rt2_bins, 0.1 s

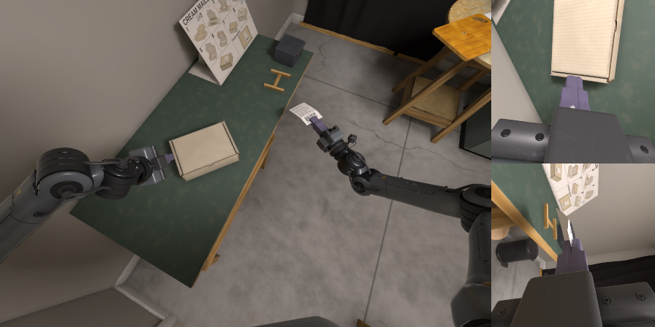R 614 -328 119, 93 38 -3, 3 1 100, 0. L 495 196 201, 55 -24 -80, -83 -13 -54, 0. Base. Head -8 68. Camera 216 -8 767, 37 -5 -93, -14 -99 0

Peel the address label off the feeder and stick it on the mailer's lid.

0 127 163 128 128 128 126 255 128 128 128 128 128 128 255 128 128 128 128 128
